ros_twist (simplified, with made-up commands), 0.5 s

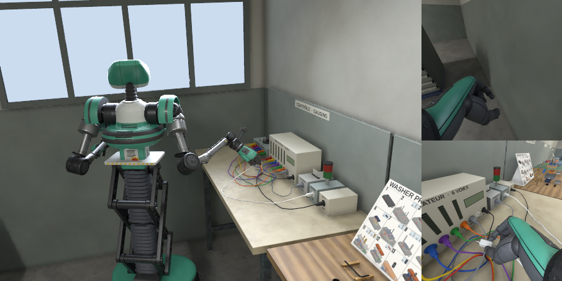R 140 -667 106, 39 -43 -81, -75 -67 -1, 2, tips 16 34 124, 16 57 125, 7 46 62, -10 43 56, -22 42 51. L 282 364 100, 57 15 -81, 27 -96 2, 13, tips 15 -27 125, 15 -66 125, 6 -43 74, -10 -40 66, -22 -39 60. Base. Camera -1769 -697 850, 94 15 -30, 14 -99 -5

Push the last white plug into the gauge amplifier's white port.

right_twist: {linear: {x: -0.101, y: -0.171, z: -0.026}, angular: {x: 0.00, y: 0.00, z: -0.64}}
right_gripper: {position: 0.000}
right_thumb: {thumb_x: 0.000, thumb_y: 0.000, thumb_z: 0.000}
right_index: {index_x: 0.000, index_y: 0.000, index_z: 0.000}
right_middle: {middle_x: 0.000, middle_y: 0.000, middle_z: 0.000}
right_ring: {ring_x: 0.000, ring_y: 0.000, ring_z: 0.000}
right_little: {little_x: 0.000, little_y: 0.000, little_z: 0.000}
left_twist: {linear: {x: 0.000, y: 0.000, z: 0.000}, angular: {x: 0.00, y: 0.00, z: 0.00}}
left_gripper: {position: 0.013}
left_thumb: {thumb_x: 0.000, thumb_y: 0.000, thumb_z: 0.000}
left_index: {index_x: 0.000, index_y: 0.000, index_z: 0.000}
left_middle: {middle_x: 0.000, middle_y: 0.000, middle_z: 0.000}
left_ring: {ring_x: 0.000, ring_y: 0.000, ring_z: 0.000}
left_little: {little_x: 0.000, little_y: 0.000, little_z: 0.000}
cmd_vel: {linear: {x: 0.000, y: 0.000}, angular: {z: 0.000}}
